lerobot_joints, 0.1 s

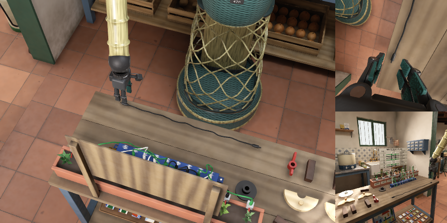R joints 140 23 -7 114 -35 -26 109, 642 -425 879, 0 -3 -100, 99 -13 0, 44. Torso joints 642. Base. Camera 1556 -59 2308, -51 -10 -85, -18 98 0
{"j1.pos": 139.8, "j2.pos": 23.0, "j3.pos": -6.8, "j4.pos": 113.7, "j5.pos": -35.1, "j6.pos": -26.0, "j7.pos": 109.1, "grip.pos": 39, "t1.pos": 641.9, "forward.pos": 0.0, "left.pos": 0.0, "turn_left.pos": 0.0}

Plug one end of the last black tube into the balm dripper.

{"j1.pos": 139.2, "j2.pos": 22.8, "j3.pos": -6.6, "j4.pos": 113.5, "j5.pos": -34.8, "j6.pos": -25.6, "j7.pos": 109.4, "grip.pos": 39, "t1.pos": 641.7, "forward.pos": 0.0, "left.pos": 0.0, "turn_left.pos": 0.0}
